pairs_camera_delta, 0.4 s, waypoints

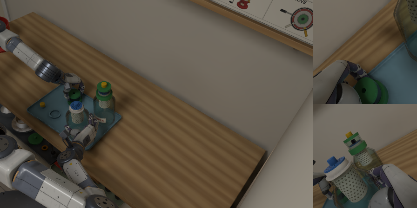R -316 75 1297, -51 -41 76, 85 -38 37, 89, tips 15 -3 124, 21 104 125, 4 99 126, -13 95 122, -28 97 106. L -377 -43 1459, -11 68 72, -65 50 -57, 50, tips 15 -14 124, 24 -79 125, 6 -78 125, -10 -40 63, -21 -39 57. Base. Camera 1111, 11 -68 -72

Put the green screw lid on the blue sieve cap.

R: position x=+0 y=+0 z=+0 rotation rx=+0.0 ry=+0.1 rz=-0.1 grip=-15 thumb thumb_x=+0 thumb_y=+29 thumb_z=+0 index index_x=+0 index_y=-10 index_z=+3 middle middle_x=+0 middle_y=-9 middle_z=+0 ring ring_x=+0 ring_y=-3 ring_z=+0 little little_x=+0 little_y=+1 little_z=+0 | L: position x=+4 y=-20 z=-26 rotation rx=+0.3 ry=-2.1 rz=-2.2 grip=-15 thumb thumb_x=+1 thumb_y=-27 thumb_z=-5 index index_x=-1 index_y=+15 index_z=-3 middle middle_x=+0 middle_y=+14 middle_z=-4 ring ring_x=+0 ring_y=+0 ring_z=-5 little little_x=+1 little_y=+0 little_z=-3
